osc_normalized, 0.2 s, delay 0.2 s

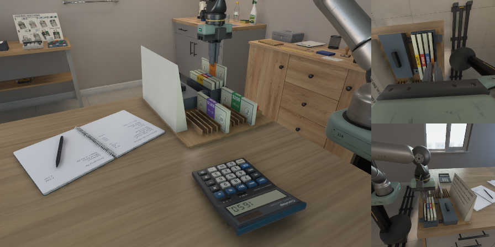R 453 -353 129, 0 0 -100, -100 -2 0, 4. Base. Camera 913 376 350, -37 -79 -49, -90 44 -1

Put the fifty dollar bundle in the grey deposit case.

[0.004, 0.005, -0.094, 0.000, 0.000, 0.000, 1.00, 0.000, 0.000, 0.000]
